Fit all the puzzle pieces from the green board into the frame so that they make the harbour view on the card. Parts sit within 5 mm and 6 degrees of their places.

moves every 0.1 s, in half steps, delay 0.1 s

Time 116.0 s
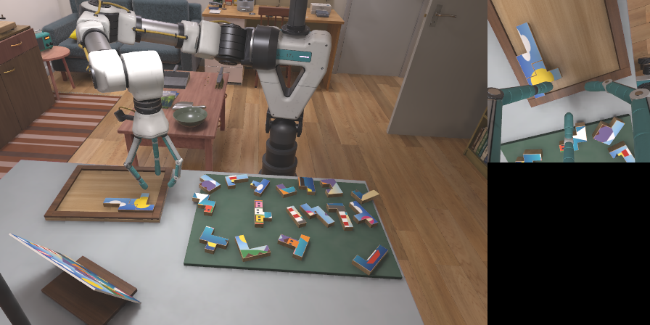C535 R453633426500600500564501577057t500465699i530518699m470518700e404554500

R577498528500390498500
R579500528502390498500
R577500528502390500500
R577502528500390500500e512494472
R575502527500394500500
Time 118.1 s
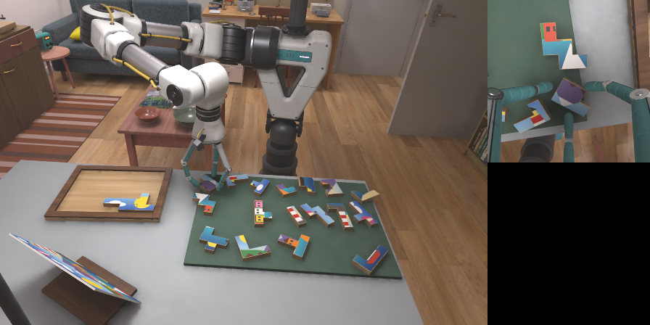C535 R483643437500600500427500568057t500465699i530518699m470518700e411554485

hold
Rt500502500i498499500m502498500
R502498502t500508500i493496500m504497500
Rt500504500i496497500m504498500
Rt500504500i496497500m505498500
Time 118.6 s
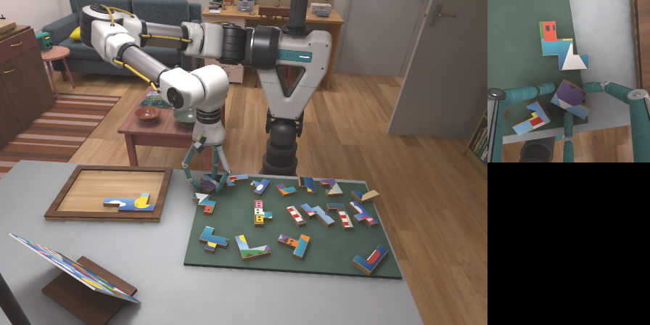C535 R483644437500600500427500568048t500471699i527515699m472515700e411554485

Rm503499500
Rm503499499
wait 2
R502482500
R502466500
R496448499500508500500
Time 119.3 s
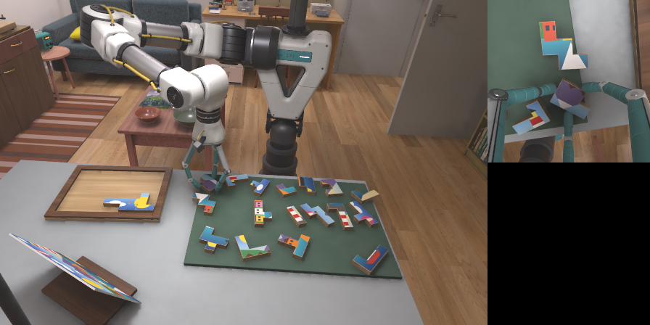C535 R483642437500600500427500568047t500471699i527514700m473515699e411554485

R486440498500520500500
R470444496500538500500
R457456491500558500500
R439470489500580500500e478502549
R424482482500596500500e476506555
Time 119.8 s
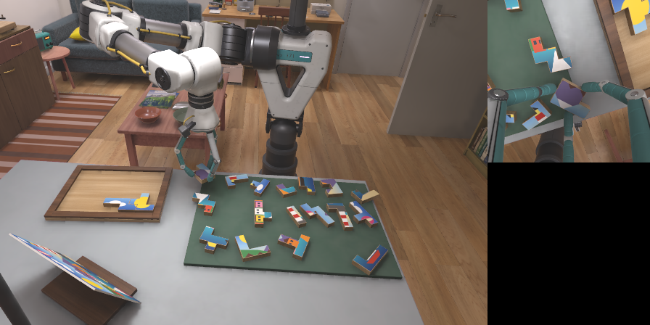C535 R476633435500600500449500586047t500471699i527514700m473515699e408552491

R416488481500606502500e476512553
R412492481500612502500e476514553
R410494480500614502500e481514548
R410496480500614502500e481516546
R410498482500614502500e484516542
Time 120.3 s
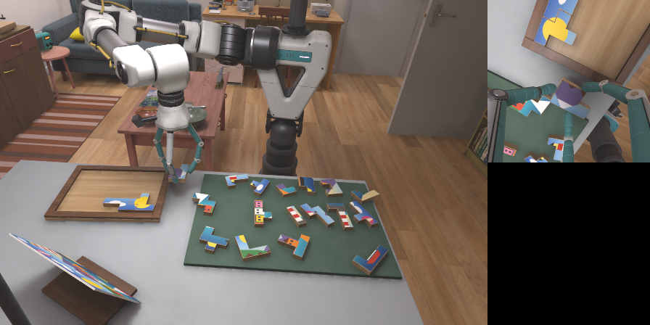C535 R460631431500600500514500599047t500471699i527514700m473515699e405553499

R410500480500614502500e486514536
R410500480500616500500e489512533
R412502481500614500500e489512531
R414504481500612500500
R418506484500606502500
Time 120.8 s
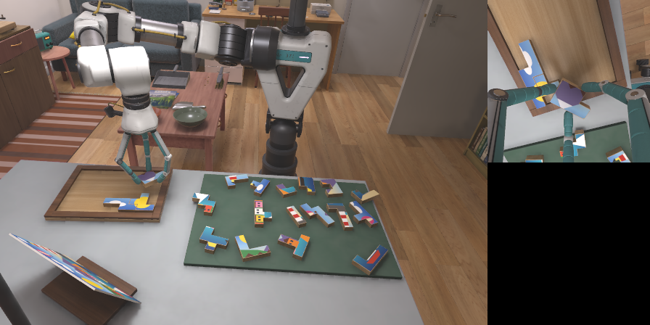C535 R440632427501600500584499554047t500471699i527514700m473515699e402556507

R429512485500592502500
R441516489500576502500
R459526492500554502500i496500499
R472530496500536502500
R486524498500520502500
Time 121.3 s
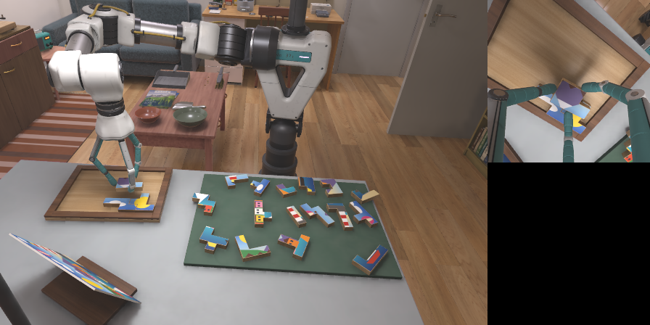C535 R428636424500600500600500506047t500471699i526515699m473515699e401559509

Ri497499499
hold
hold
hold
R504504503
R504508503
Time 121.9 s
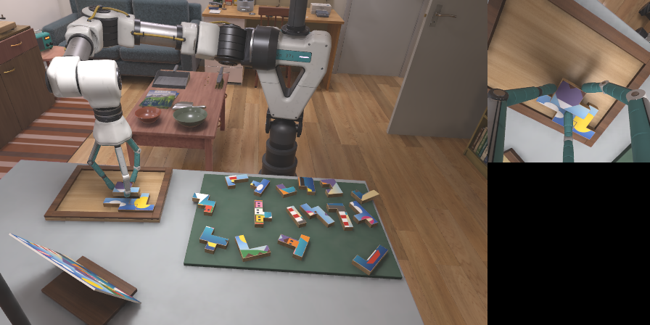C535 R427638424500600500600500502047t500471699i526515699m473515699e401559509

R503510505m503500500
R504510503i498498500
R504506501
R505504497498500500500m504499499
R502502500488500496500i496499499m503499499
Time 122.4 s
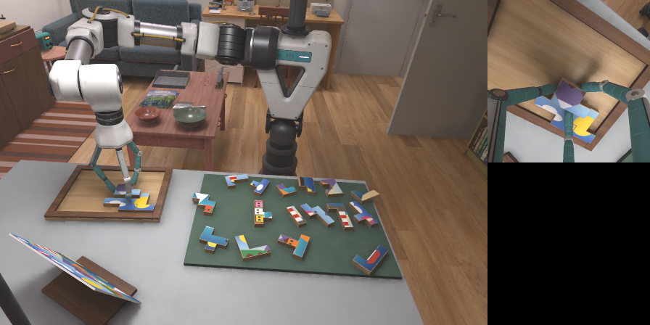C535 R428641424500600500600500502047t500471699i527514700m473516700e401560509

R501504506479500495500
R500504512473500494500i496500499
R500504512475500494500i497500500m502499500
Ri499500500m501500500
Rt500499500i501500500m500501500
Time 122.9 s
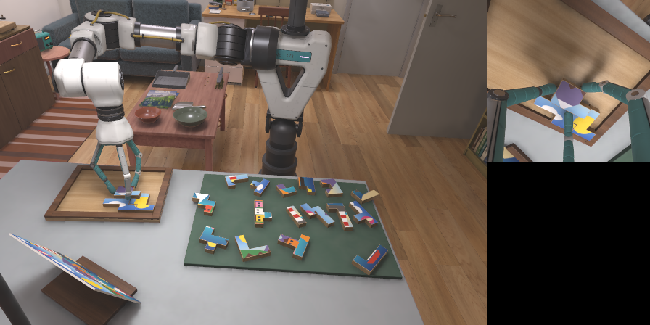C535 R428642424503599486600497502047t500471699i527515700m473515699e399565520

Rt500498500i501500500m499501500
Rt500497500i502501500m498501500
Rt500497500i502501500m498501500
Rt500496500i502502500
hold
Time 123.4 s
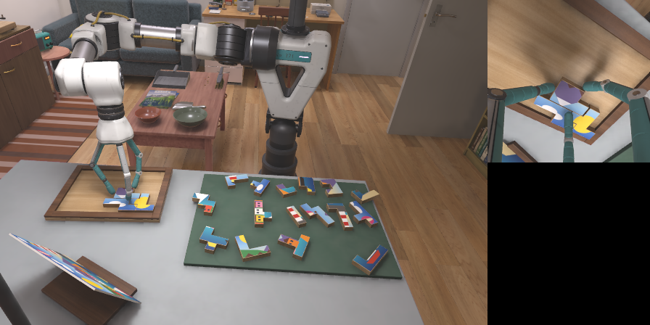C535 R428642424503599485600497503054t500467699i529516700m471517700e398565520

R504498501
R509498497
R511498496
R511498496
hold
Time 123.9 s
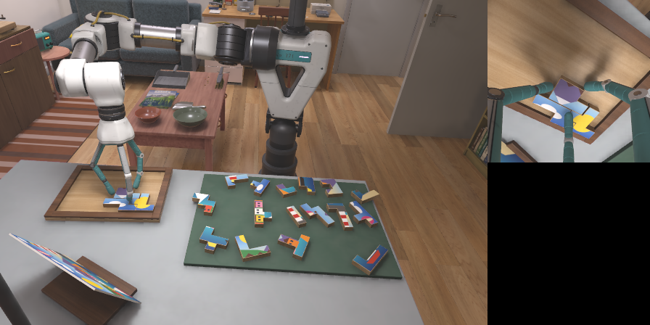C535 R429642424503599485600497502056t500465699i530517700m471517699e399565519

hold
hold
R504482501t500503500i497499500m502499500
R506466501t500505500i495498500m504498500e502490502
R516454498504498501500t500505500m504498500e504480486
R533454497508492503500t500505500i495497500m504498500e506474473
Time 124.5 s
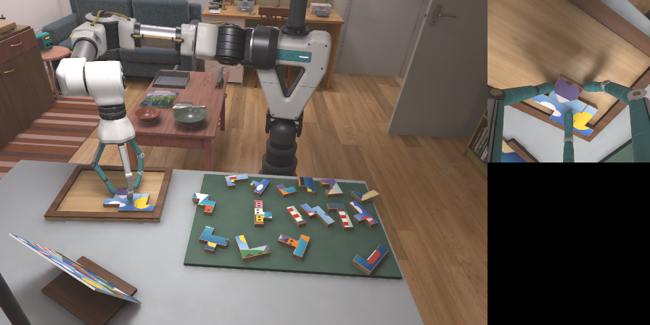C535 R429639423503599485600497503048t500469699i526515700m473515699e399563519

R559464495512486504500t500502499i497498499e511466451
R586474491513478506500t500502499i497498499m503498499
R621482490513468506500t500501500i499499500m501499500
R648488486513462506500i498499500m502499500
R664494486513458506500t500501500e548454380
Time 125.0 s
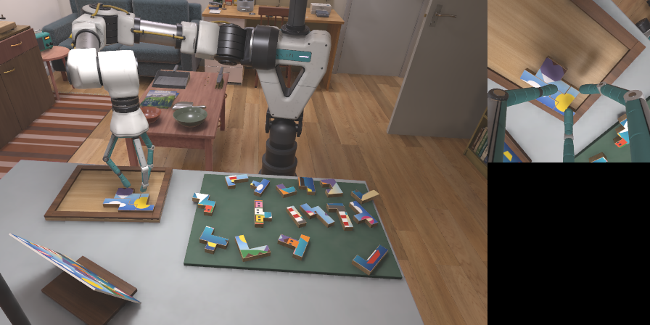C535 R441634422502600491599499513039t500473699i522513699m477513699e401557509

R670494485514456504500t500500501i499500500e559454373
R672496487510454503500i501501500m499500500e567460377
R672496487506454501500e570466385
R671498489502454500500e573474392
R671498489500454498500e583478393
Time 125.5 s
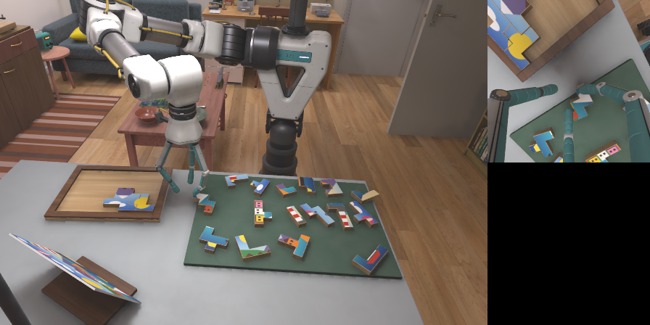C535 R477633419499600500589500545039t500473700i522513699m477513699e417546479

R671498489500454498500
R671498489500454498500
R671498489500456498500
R671498489498456498500
R672498487498456500500e625494411
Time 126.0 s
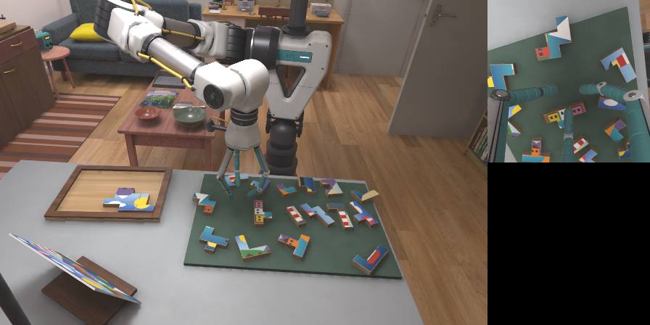C535 R510633416500600501571500570039t500473700i522513699m477513699e438543457

R674500488498454500500e628500418
R673500490500454500500e637502425
R673500490500454498500e637512434
R671502489500456498500e640516442
R670502489498456498500
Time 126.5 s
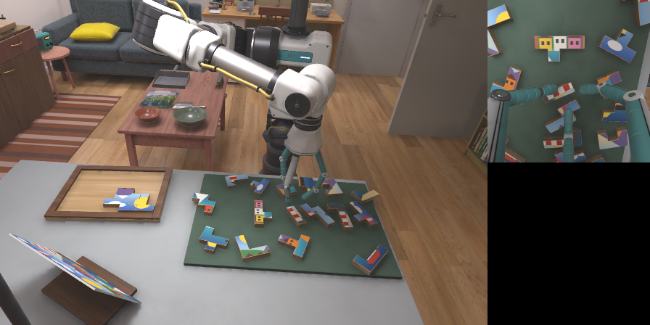C535 R544634414499600501546500589039t500473700i522513699m477513699e466544442

R665502490498456498500
R657506491498458498500
R637510492498464498500
R612514493498470500500
R581520496498478500500
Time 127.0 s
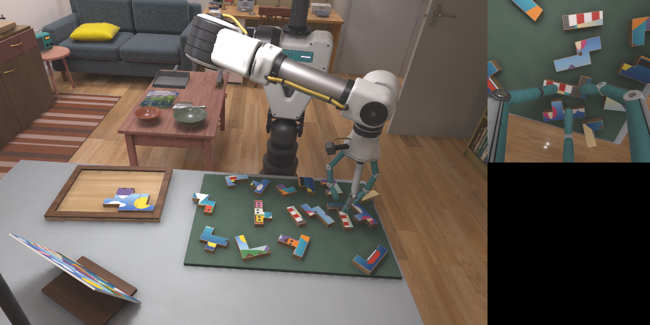C535 R573635411500600501521499598039t500473700i522513699m477513699e489547437

R555524498498486500500
R532520501
R516512500
hold
hold
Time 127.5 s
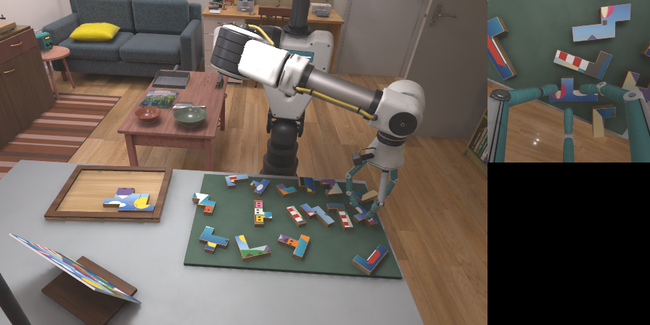C535 R584639410500600500511500599039t500473700i522513699m477513699e500551436

hold
R500512502
R500522502
R500528502
R502526502
R502518502
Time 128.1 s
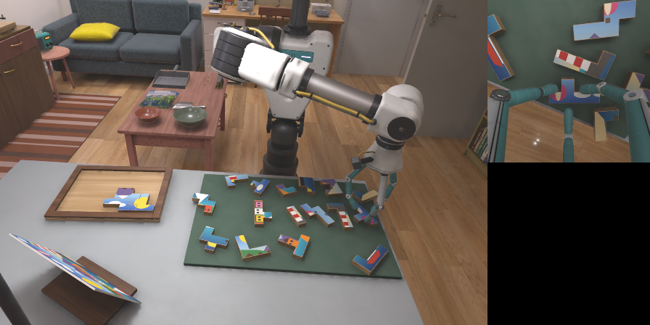C535 R584641410500600500511500599039t500473700i522513699m477513699e500553435

hold
hold
Rt500504499i499499500m502499500
Rt500506499i497498500m504498500
Rt500505500
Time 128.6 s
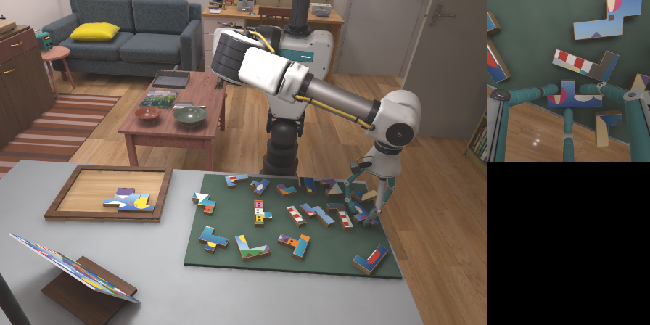C535 R584644410500600500511500599036t500476699i521513699m478512699e500554435

Rt500503500i497498500m504498500
Rt500501500i499499500m502499500
Ri498499499m502499499
Rt500502499m503498499
Ri498499500
hold
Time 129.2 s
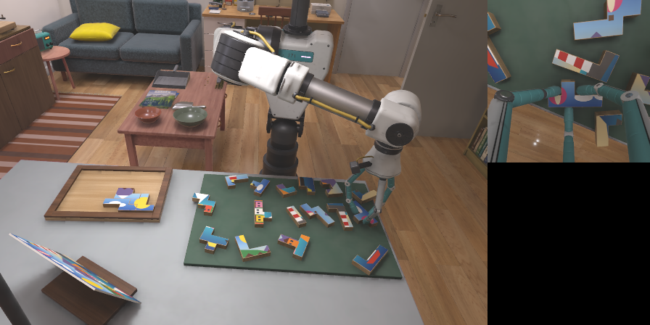C535 R584644410500600500511500599029t500480699i518510698m481511699e500554435

hold
R502482502i499500500
R500466502
R490446502500504500500t500501500
R471440502500508500500
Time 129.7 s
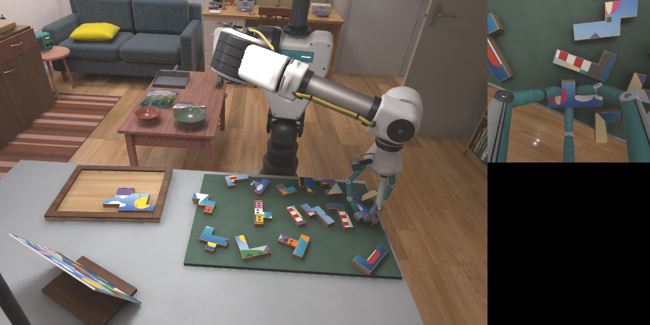C535 R584640410500600500512500599028t500480699i518510699m481511699e499552435

R443444502500518500500
R415456501500528500500
R382470503500540500500
R358480501500548500500e367470525
R340488502502554500500
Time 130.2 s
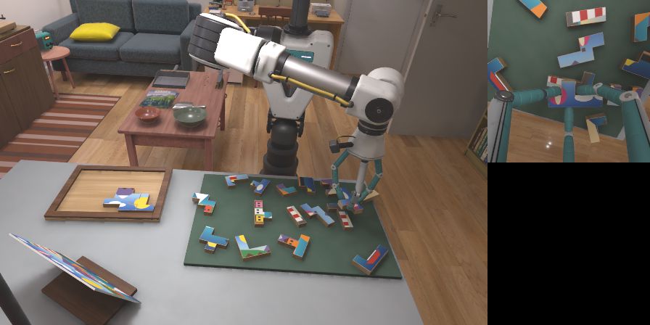C535 R566632410500600499531501595028t500480699i518510699m481511699e482545438

R334492503502556500500
R332496503502556500500
R332496503502556500500
R332498503502556502500i499501500m503497499
R334498503502558502500e372494574
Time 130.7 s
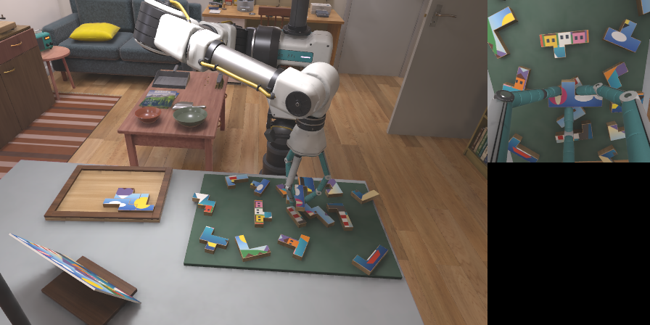C535 R532631410501600500565499576028t500480699i518510699m481511699e452543448

R334498503502558502500
R334498501500558502500i499500500m503499500
R334498503500556502500
R334498503500556502500
R334498503500556502500m503497499
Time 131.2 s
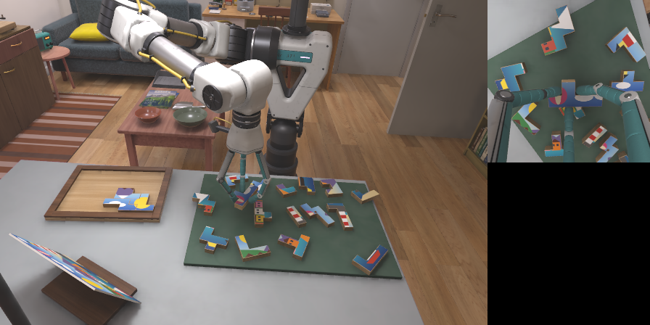C535 R502631410501600500587500549029t500480699i518510699m481511700e433543461

R332498503502558502500e415518592
R332498503502558502500e424520592
R332498501500558500500m503498499e432524589
R334500503500556500500e439528586
R334502503500556502500e448528579
